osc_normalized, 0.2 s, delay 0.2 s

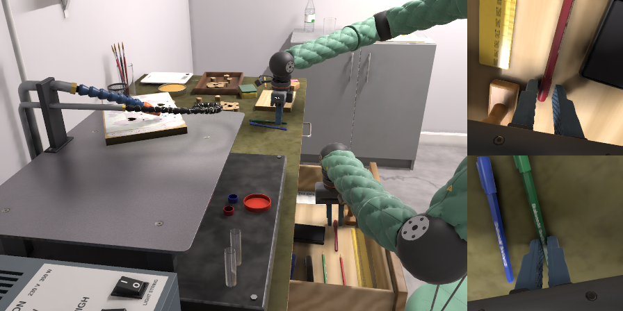R 727 -341 752, 3 0 -100, -10 -99 0, 8. L 527 41 596, -7 -1 -100, 100 0 -7, 19. Camera 620 1138 1356, 16 -88 -45, -98 -17 -2

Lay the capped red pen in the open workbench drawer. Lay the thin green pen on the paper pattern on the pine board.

[0.008, 0.008, 0.130, 0.002, 0.003, -0.001, 1.00, 0.004, -0.004, 0.121, 0.000, 0.000, 0.000, 0.64]
